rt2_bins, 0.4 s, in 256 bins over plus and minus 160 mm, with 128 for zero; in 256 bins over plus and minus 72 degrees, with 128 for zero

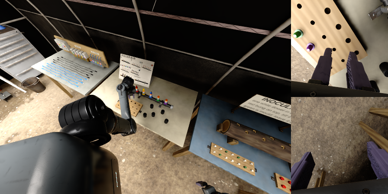R 469 -163 925, 0 0 -100, 0 100 0, 94. L 205 615 965, 0 0 -100, 100 0 0, 28. Base. Head 73 55. Camera 181 69 1720, 16 55 -82, 96 -29 0

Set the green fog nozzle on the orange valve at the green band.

0 128 128 128 128 128 128 0 63 123 99 128 128 150 178 128 128 128 128 128
